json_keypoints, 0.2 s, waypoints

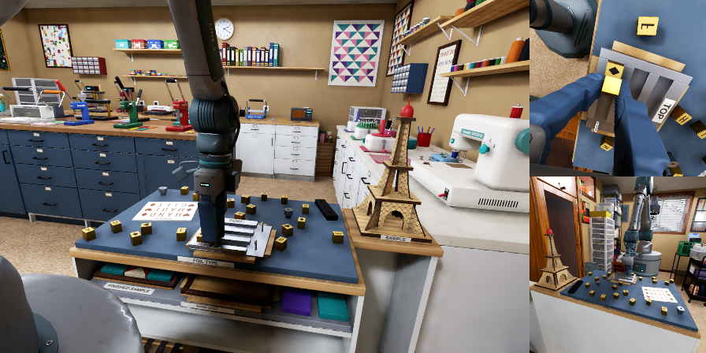R 460 29 48, -4 -1 -100, 97 23 -4, 21. Base. Camera 11 -259 340, 89 35 -30, 38 -92 3
{"arm": {"points": [465.0, 30.3, 167.4, 440.2, 24.2, 48.3, 480.6, 33.7, 46.7]}, "base": [0.0, 0.0, 0.000]}

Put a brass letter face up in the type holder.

{"arm": {"points": [465.0, 30.9, 167.2, 439.3, 24.6, 48.1, 481.7, 34.6, 46.4]}, "base": [0.0, 0.1, 0.000]}
